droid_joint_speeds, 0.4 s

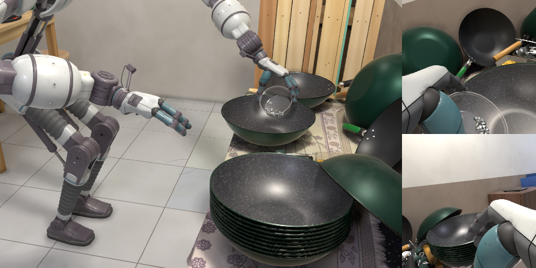R joints 10 78 -14 133 -25 -59 145, 613 -403 794, 72 26 -64, 59 -73 36, 50, tips 22 23 153, 30 94 155, 6 93 155. L joints 110 46 -106 91 35 -28 77, 861 160 679, 12 -25 -96, -98 14 -16, 118, tips 21 14 150, 30 -130 153, 6 -121 155. Torso joints 344. Base. Camera 923 -1478 1347, -20 87 -46, 97 23 2

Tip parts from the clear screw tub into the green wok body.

[0.00, 0.00, 0.00, 0.00, 0.00, 0.00, 0.00, 0.58, 0.000, 0.000, 0.000, 0.000, 0.000, 0.000, 0.000, 0.000, 0.000, -0.09, -0.12, 0.03, 0.07, -0.50, -0.51, 0.03, 0.12, 0.000, 0.000, 0.000, 0.000, 0.000, 0.000, 0.000, 0.000, 0.000, 0.000, 0.000, 0.000, 0.000]
